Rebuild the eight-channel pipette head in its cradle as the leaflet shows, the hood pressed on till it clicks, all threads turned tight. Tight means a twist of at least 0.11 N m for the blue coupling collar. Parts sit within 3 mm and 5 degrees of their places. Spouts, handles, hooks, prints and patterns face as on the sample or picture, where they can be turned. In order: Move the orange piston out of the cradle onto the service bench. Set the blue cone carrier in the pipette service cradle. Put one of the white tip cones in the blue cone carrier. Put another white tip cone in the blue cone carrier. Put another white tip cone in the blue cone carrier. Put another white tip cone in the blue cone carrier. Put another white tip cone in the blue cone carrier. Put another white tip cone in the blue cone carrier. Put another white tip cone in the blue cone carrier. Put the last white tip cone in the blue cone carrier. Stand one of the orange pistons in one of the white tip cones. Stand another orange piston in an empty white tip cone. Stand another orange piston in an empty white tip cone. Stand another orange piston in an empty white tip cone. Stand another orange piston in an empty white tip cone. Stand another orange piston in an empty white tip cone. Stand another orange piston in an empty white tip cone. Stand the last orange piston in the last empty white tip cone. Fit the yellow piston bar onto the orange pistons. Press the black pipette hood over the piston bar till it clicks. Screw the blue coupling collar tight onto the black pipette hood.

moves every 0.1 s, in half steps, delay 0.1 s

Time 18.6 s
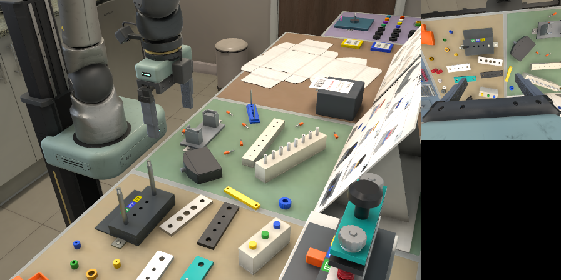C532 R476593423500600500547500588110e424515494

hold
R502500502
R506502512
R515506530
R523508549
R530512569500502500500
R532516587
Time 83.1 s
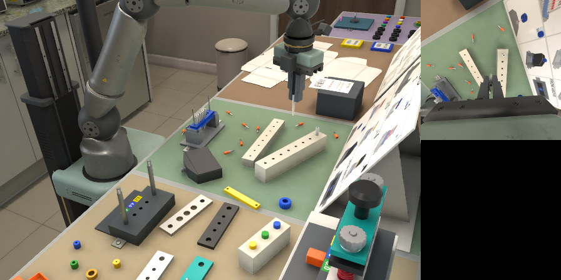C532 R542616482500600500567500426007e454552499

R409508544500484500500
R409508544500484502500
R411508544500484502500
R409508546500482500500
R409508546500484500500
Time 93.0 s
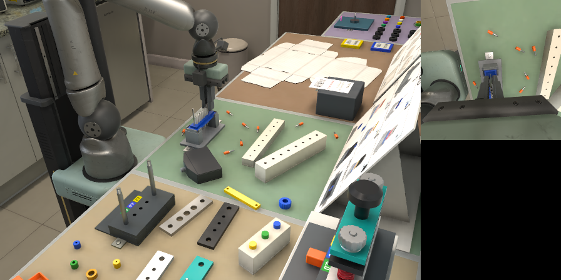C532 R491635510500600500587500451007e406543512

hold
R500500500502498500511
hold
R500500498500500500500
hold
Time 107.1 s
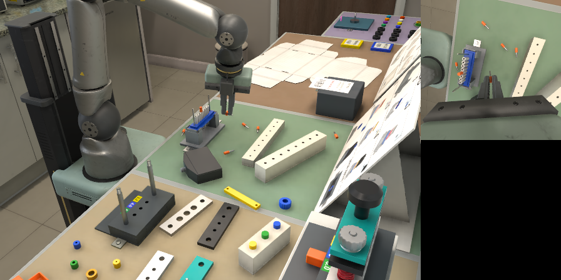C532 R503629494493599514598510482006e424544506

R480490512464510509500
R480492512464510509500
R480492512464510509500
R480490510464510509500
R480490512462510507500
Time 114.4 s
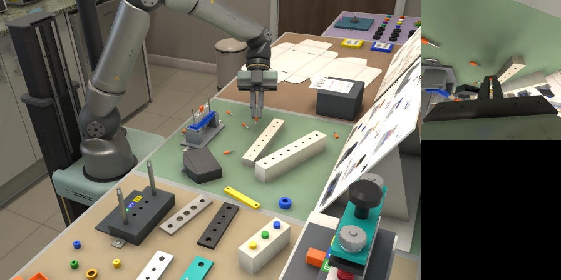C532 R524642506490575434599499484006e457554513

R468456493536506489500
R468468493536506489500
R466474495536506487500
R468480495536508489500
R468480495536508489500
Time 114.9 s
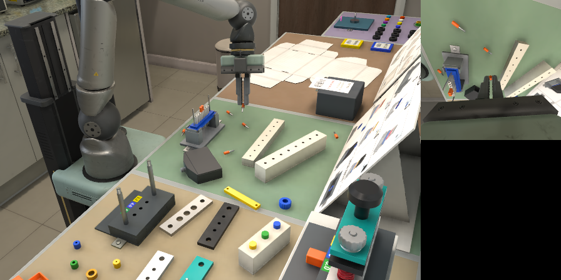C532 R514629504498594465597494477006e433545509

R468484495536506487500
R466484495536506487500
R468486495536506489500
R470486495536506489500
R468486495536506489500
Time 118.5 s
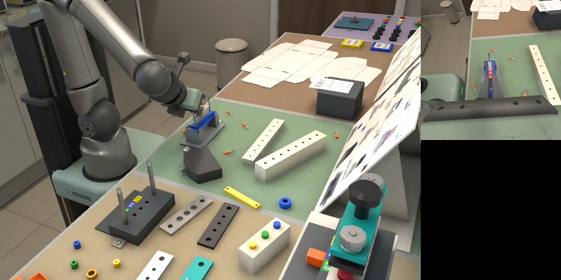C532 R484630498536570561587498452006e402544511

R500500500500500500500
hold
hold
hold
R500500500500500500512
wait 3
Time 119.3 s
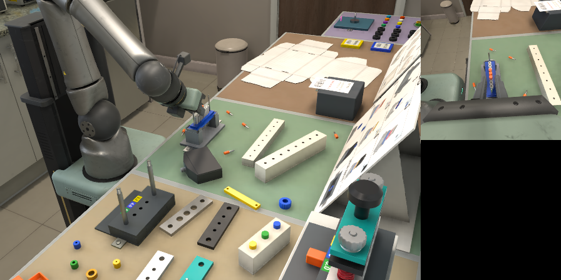C532 R484630498536570561587498452018e402544512

R500494500
R502480500498500500500
R508466494498506502500
R518458482498518504500
R525464469498528504500
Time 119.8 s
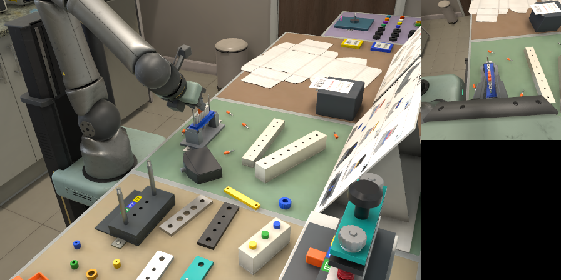C532 R485625497537572559586498448018e400544513

R529488465498532504500
R533514463496534506500
R535530461496534506500
R531538461496534506500
R531544461496536506500
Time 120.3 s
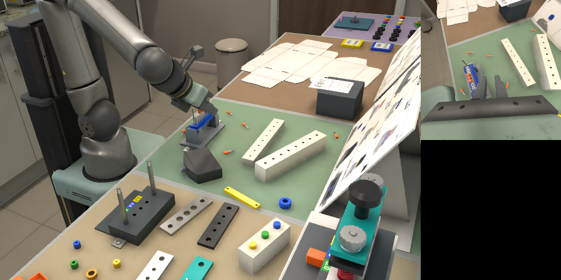C532 R494626487549575544566500425018e400544514

R531554463496534504500
R527570465496532504500
R521574471496526504500
R512558484498514502500
R504538494498506500500
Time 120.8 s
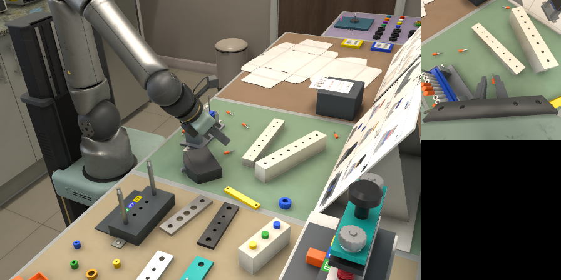C532 R501643478556579527543501410018e410543509

R500518498
R500504500500500500500
hold
hold
R500510500
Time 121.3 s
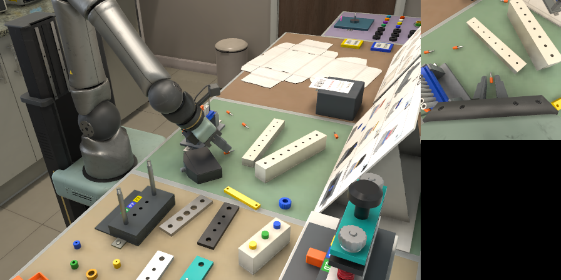C532 R501646478556579526541500409018e414543507

R500520498
R500518498
R498510500
hold
R500502500
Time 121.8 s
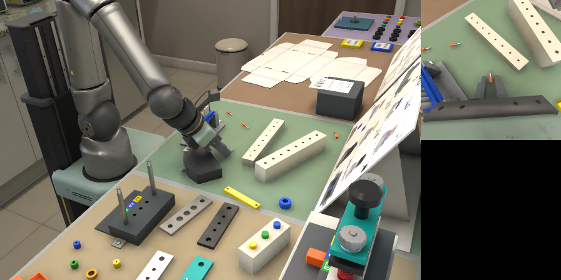C532 R501650478556579526541500409018e416543505

R500500500500500500482
R500500500
hold
hold
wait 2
R500482500
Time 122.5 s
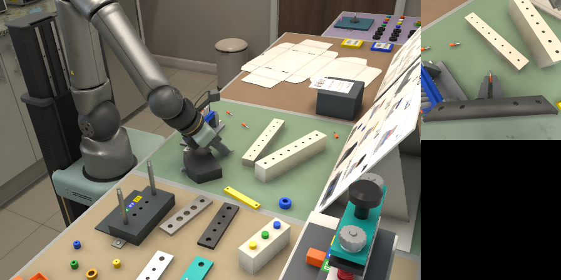C532 R501650478556579526541500409006e416543505

R500462504496498504500
R496442512490494512500
R494434518482492518500
R490442520479492523500
R488456520477490525500
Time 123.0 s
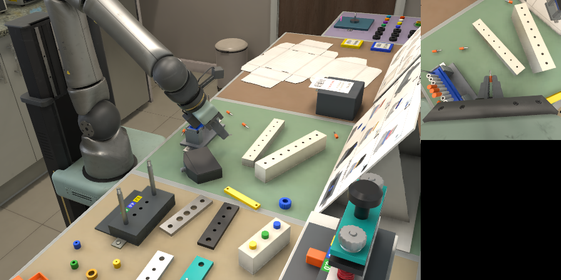C532 R500637480547586520546496411006e407543511

R488466518477490527500
R490474520477490527500
R490480520477490527500
R488482520475490525500
R488482520477490525500
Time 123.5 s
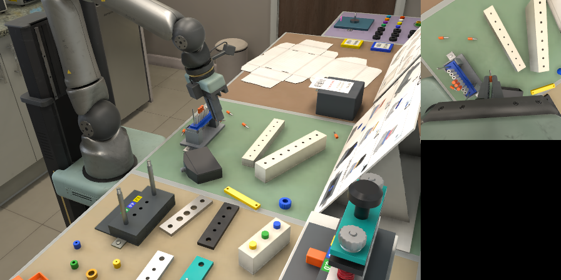C532 R497629486523597502556489418006e403544516

R490484520477490527500
R490486520477490527500
R491488522477490527500
R490488520477490527500
R490488520477490527500
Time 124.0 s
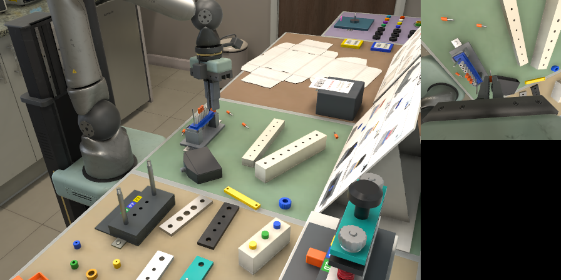C532 R494625492499598480567486427006e407543516

R490488520477490525500
R490488520477490525500
R490488518477490527500
R490490520477490527500
R492490520477490527500
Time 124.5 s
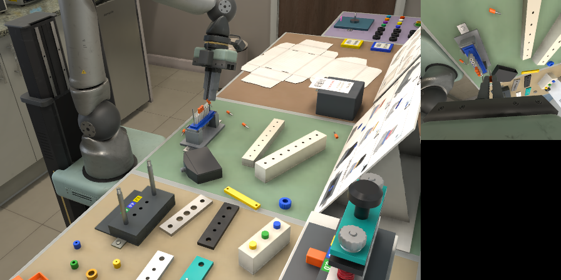C532 R492621497479588458577488437006e416543513

R490490520477488527500
R492494520477490527500
R492496520475490525500
R494500520475490525500
R492506520479490525500
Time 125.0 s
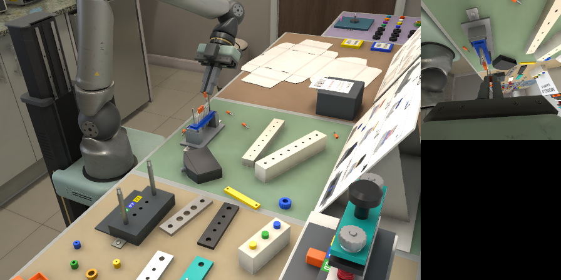C532 R489619503466569436585494447006e430544510

R494518516484494520500
R496526510490496512500
R498524504
R498516500
R500508500500500500500
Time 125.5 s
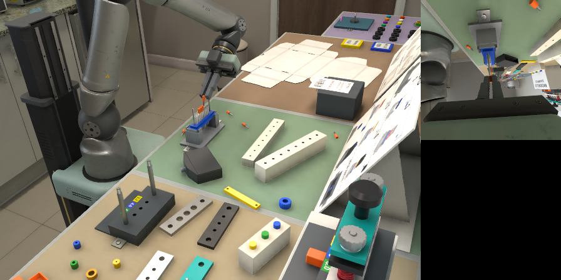C532 R488624506461557428588499452006e442547509

hold
hold
hold
R500504500
R500508500
R500510500
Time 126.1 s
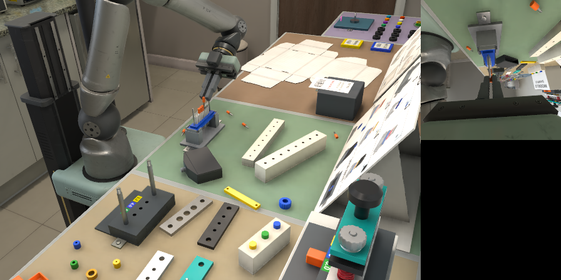C532 R488625506461557427588499452006e443548509

R500510500
hold
hold
hold
R500506498506500496500
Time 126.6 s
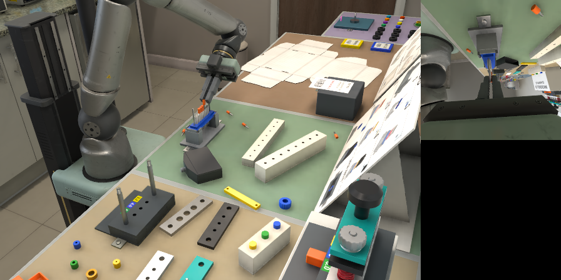C532 R488627506461557427588499452006e444548509

R500514498510500494500
R500516498508500496500
R500516500
hold
R500506500
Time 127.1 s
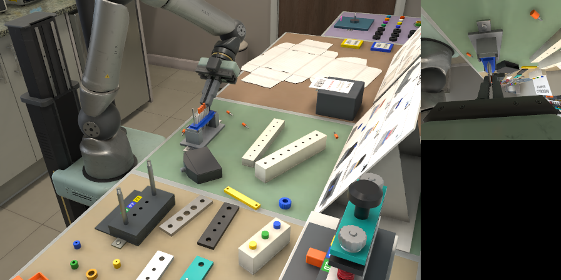C532 R488630506463561430588499452006e442548509

hold
hold
R500500500500500500500
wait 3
R500500500500500500512
hold
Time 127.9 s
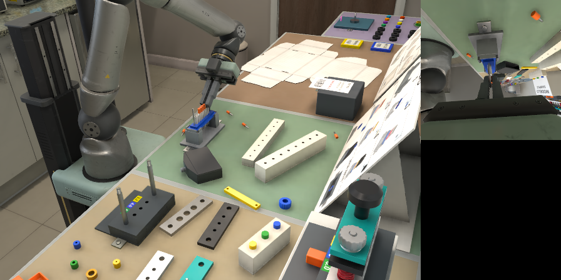C532 R488630506463561430588499452006e443548509

hold
hold
R500494500
R502476502502498500500
R504458506502492500500
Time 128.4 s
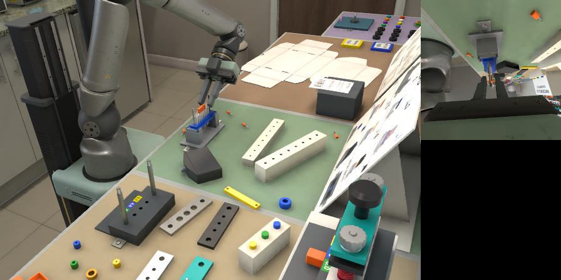C532 R488629506463561430588499452018e442548509

R510446516502480500500
R519452526504468500500
R521474530504464500500
R521496532504462500500
R523510531504460500500
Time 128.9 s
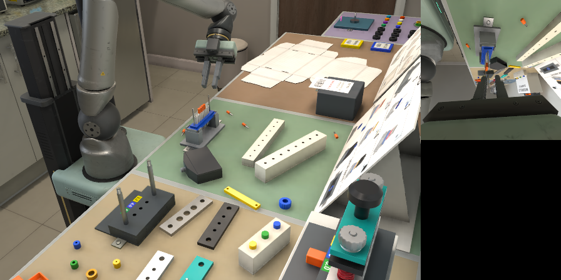C532 R493618511481564425597500475018e434545511

R523516533504462500500
R523522533506462502500
R521528534506462502500
R521530534506462500500
R523534533504462500500
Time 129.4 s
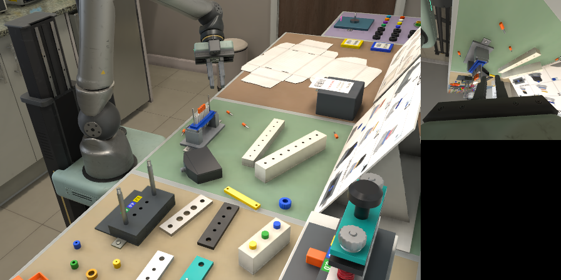C532 R498623520505567426600502508018e431545513

R521538536504462500500
R521550536506462500500
R519566536506462500500
R517572530504468500500
R510562518504482500500
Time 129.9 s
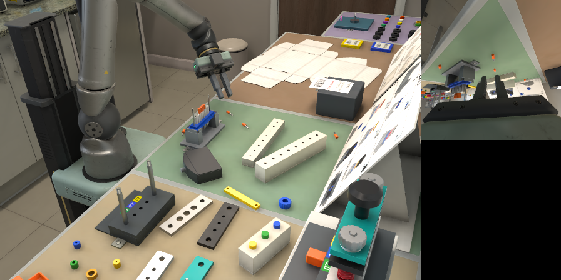C532 R504638530533570436589500546018e432545514

R504542508502492500500
R502520502
hold
hold
R500512500
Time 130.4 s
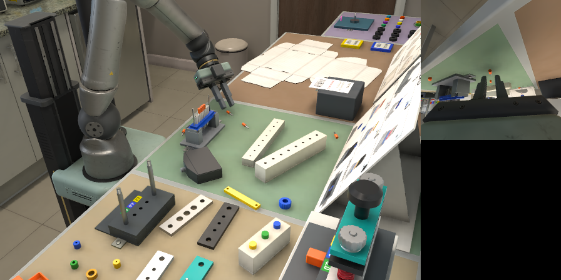C532 R505646532537570439586500552018e439547514

R500522500
R500518500
R500508500
R500504500
hold
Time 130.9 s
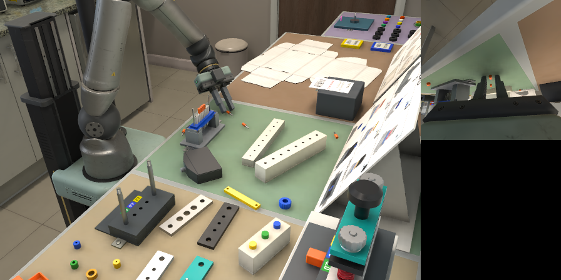C532 R505650532537570439586500551018e442548515

hold
R500500500500498500482
hold
hold
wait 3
R500482500500500502500
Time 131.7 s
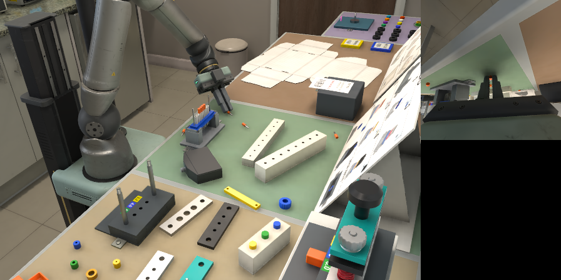C532 R505650532537570440585500552006e442548515

R498460498500498504500
R496440496500490512500
R496430492500484520500
R494438490499480526500
R492454490499478528500
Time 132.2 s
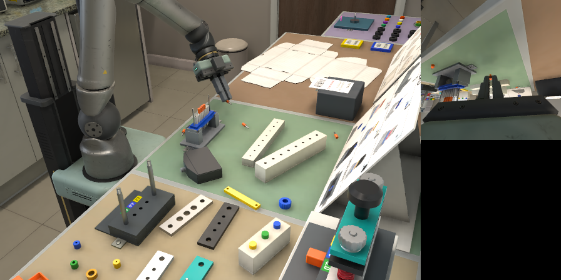C532 R505640531535573441582506557006e428544514

R492466488499476530500
R492470488499476530500
R494474490499476528500
R492478490499476528500
R492482488499478528500
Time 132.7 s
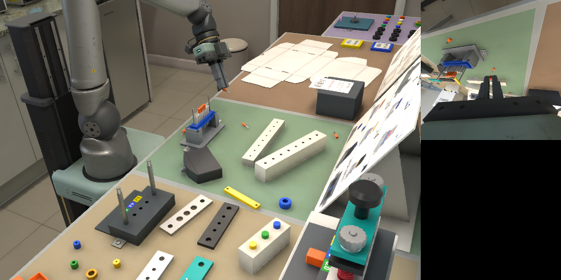C532 R502628528526582448562528574006e417543515

R492484488499478530500
R492484488501476530500
R492484488501476528500
R492486488499478528500
R492488488499478528500
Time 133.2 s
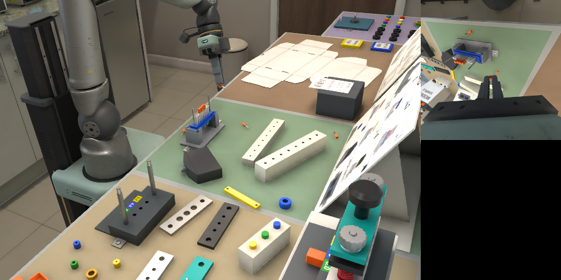C532 R500623525514587453534541585006e415543515

R492490488499476530500
R490488488499476528500
R490490486499478528500
R490490486499478528500
R492490488499476530500
